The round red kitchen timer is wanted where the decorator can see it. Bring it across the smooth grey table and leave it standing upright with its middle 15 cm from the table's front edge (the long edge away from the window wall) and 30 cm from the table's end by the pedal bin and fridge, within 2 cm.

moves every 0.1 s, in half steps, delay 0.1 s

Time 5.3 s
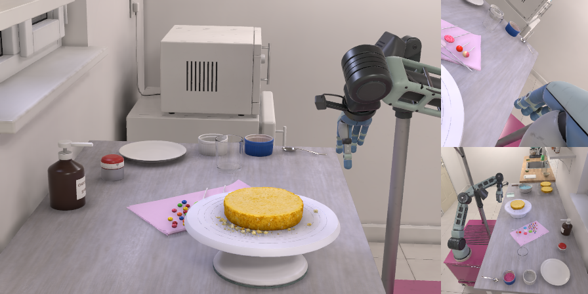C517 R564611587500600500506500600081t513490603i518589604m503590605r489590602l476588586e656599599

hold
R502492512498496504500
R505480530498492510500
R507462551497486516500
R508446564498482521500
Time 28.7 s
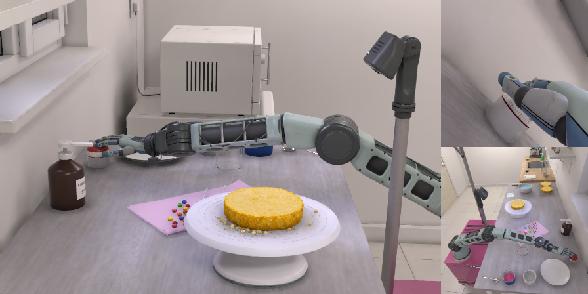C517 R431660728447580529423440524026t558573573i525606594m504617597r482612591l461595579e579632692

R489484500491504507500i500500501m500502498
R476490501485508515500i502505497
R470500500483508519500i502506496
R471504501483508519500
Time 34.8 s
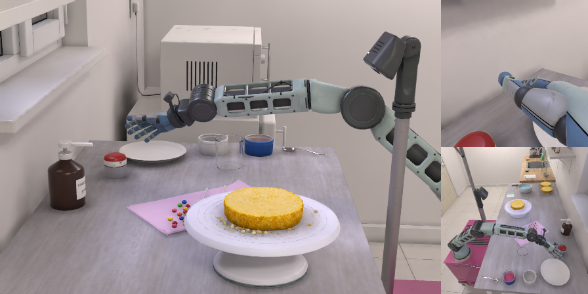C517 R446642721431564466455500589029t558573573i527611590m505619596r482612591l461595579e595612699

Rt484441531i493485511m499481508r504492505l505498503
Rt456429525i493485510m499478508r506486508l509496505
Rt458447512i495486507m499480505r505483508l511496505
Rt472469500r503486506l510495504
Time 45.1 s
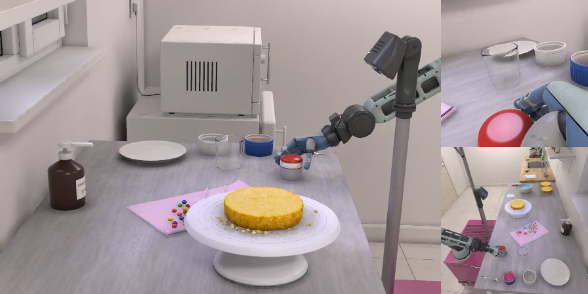C517 R553656715447564444427500569081t513489603i518589604m503590605r489590602l477588586e691582722

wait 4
R502496501
R506488507
R513476516
R527460529
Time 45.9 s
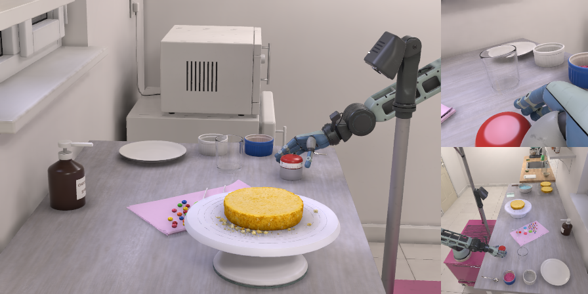C517 R554654717447564444427500569081t513489603i518589604m503590605r489590602l477588586e694583724

R539446540
R546438545
R548434546
R543440542
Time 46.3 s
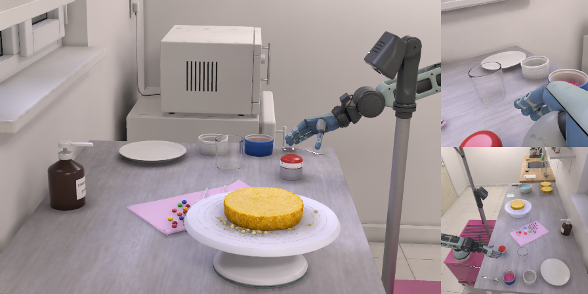C517 R563641727447564445427500569081t513489603i518589604m503590605r489590602l477588586e711591732

R533456531
R517474516
hold
hold
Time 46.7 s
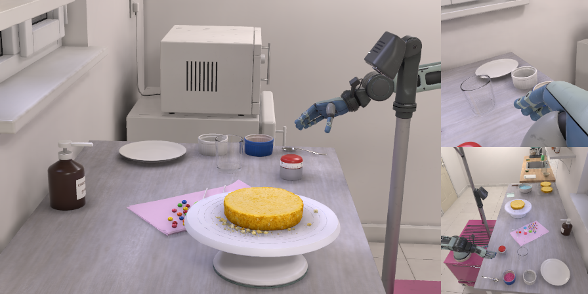C517 R568635732447564444427500569081t513489603i518589604m503590605r489590602l477588586e717595735

hold
hold
hold
R499500497
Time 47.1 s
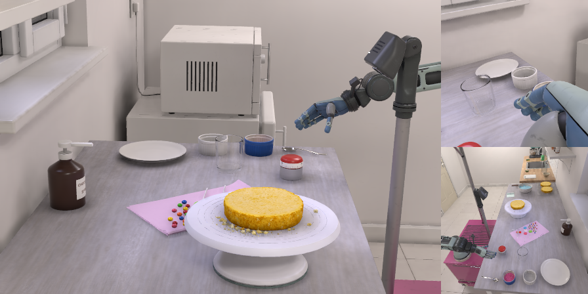C517 R568635732447564444427500569081t513489603i518589604m503590605r489590602l477588586e717595735

hold
hold
hold
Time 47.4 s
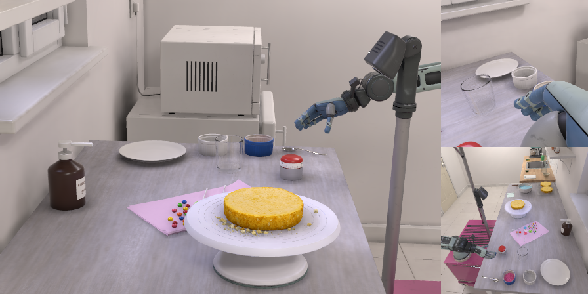C517 R568635731447564444427500569081t513489603i518589604m503590605r489590602l477588586e716595735

hold
hold
hold
hold
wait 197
done
